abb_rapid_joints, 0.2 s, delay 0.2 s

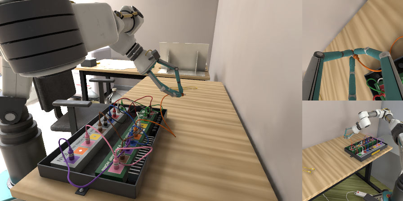R joints 135 81 -108 135 -126 84 74, 577 -375 137, 69 -30 -66, -63 22 -75, 8, tips 0 -7 198, 10 4 199, -12 5 199. Torso joints 155. Base. Camera 186 -887 346, 44 82 -36, 89 -46 2
MoveAbsJ [135.3,81.4,-107.8,135.0,-126.0,84.0,74.5], vmax, fine, tool0;
g_MoveTo 7.7;
Set_thumb [0.0,-7.0,198.3];
Set_index [9.9,4.2,199.5];
Set_middle [-11.9,5.5,199.2];
Set_torso [154.7];
Set_base [0.0,0.0,0.0];

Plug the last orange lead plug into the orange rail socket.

MoveAbsJ [129.3,50.5,-109.3,139.9,-127.4,109.7,118.9], vmax, fine, tool0;
g_MoveTo 0.0;
Set_thumb [0.0,-7.7,198.3];
Set_index [5.2,3.9,198.0];
Set_middle [-7.2,4.4,198.0];
Set_torso [153.8];
